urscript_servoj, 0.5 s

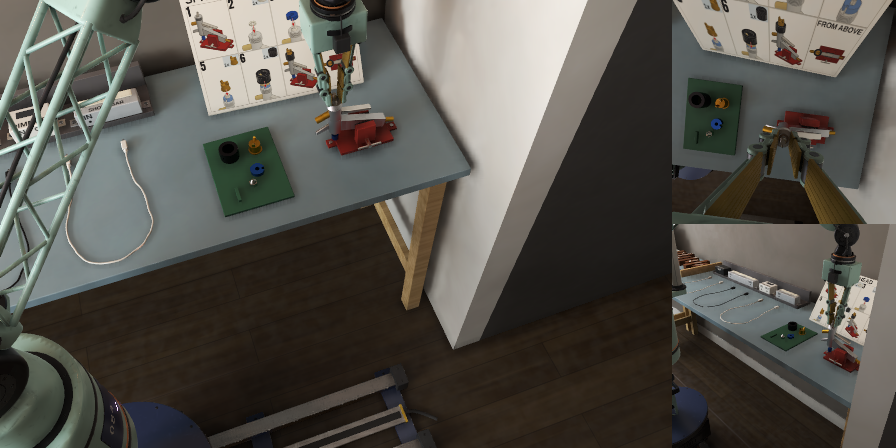R joints -34 45 82 0 53 -57, 768 501 174, 0 0 -100, 100 2 0, 22. Torso joints 156. Base. Camera 467 -473 1210, 16 52 -84, 95 -31 -1
servoj([-0.5959, 0.7866, 1.4359, 0.0029, 0.9207, -0.9975])
rq_move(223)
set_torso([0.156])
set_base([0.000, 0.000, 0.0000])

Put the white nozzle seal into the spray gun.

servoj([-0.5969, 0.7696, 1.4321, 0.0023, 0.9405, -0.9959])
rq_move(189)
